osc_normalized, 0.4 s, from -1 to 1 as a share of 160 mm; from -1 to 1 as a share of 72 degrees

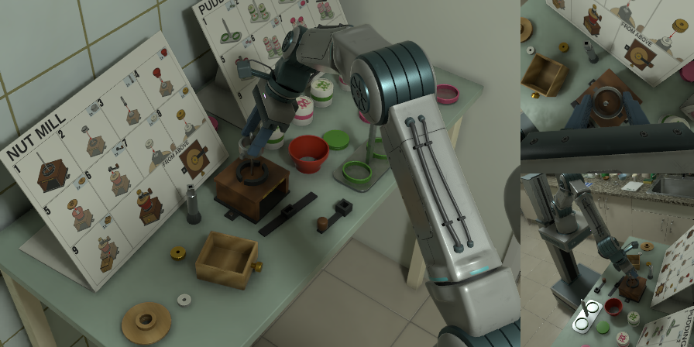R 688 -135 159, 23 41 -88, 87 -50 -1, 48. Camera -113 550 1095, 54 -47 -70, -67 -74 -1

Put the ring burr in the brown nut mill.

[-0.004, 0.001, -0.280, 0.000, 0.000, 0.000, 0.30]
